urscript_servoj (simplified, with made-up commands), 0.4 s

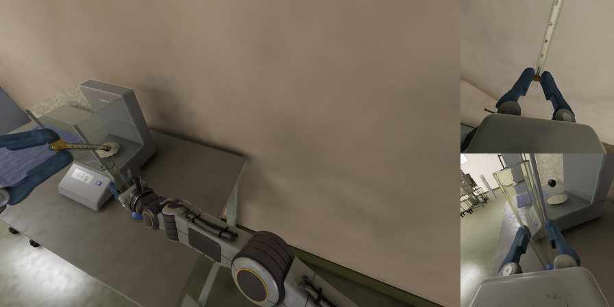R joints 101 -19 28 36 -1 18 -25, 659 101 1081, 88 47 -9, 47 -88 0, 26. L joints 127 46 84 84 7 -39 68, 458 74 1380, 28 -96 -2, 62 16 76, 10. Torso joints 482. Base. Camera 232 -37 1527, 62 -32 -72, -46 -89 0
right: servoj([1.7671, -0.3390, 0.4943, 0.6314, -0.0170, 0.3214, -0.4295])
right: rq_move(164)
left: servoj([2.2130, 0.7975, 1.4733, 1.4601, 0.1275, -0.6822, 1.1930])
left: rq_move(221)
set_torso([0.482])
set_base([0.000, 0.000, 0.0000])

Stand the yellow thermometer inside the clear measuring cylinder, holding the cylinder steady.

right: rq_move(170)
left: servoj([2.2341, 0.7193, 1.5255, 1.3694, 0.2208, -0.4321, 1.4528])
left: rq_move(255)
set_base([0.000, 0.000, 0.0004])
